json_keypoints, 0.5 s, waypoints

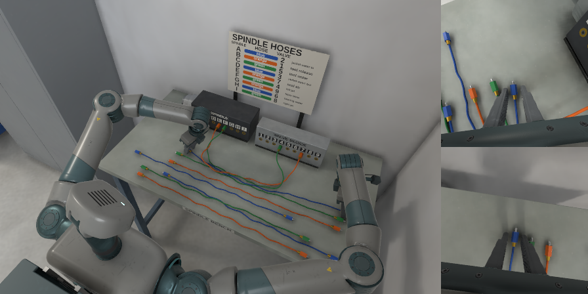R 609 -600 18, -1 -26 -96, -100 3 0, 30. L 630 103 19, 9 33 -94, 96 -27 0, 29. Base. Camera -85 -398 1006, 60 29 -75, 43 -90 0
{"right": {"points": [610.6, -568.4, 134.1, 634.4, -600.8, 18.3, 584.2, -599.2, 18.4]}, "left": {"points": [619.0, 64.0, 132.1, 653.5, 96.6, 19.1, 605.8, 109.9, 19.2]}, "base": [0.0, 0.0, 0.000]}

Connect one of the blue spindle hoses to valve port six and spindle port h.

{"right": {"points": [610.1, -568.9, 132.6, 619.1, -600.0, 16.6, 598.8, -599.4, 16.6]}, "left": {"points": [618.6, 64.3, 128.8, 639.5, 100.7, 15.9, 619.9, 106.4, 15.9]}, "base": [0.0, -0.1, 0.000]}
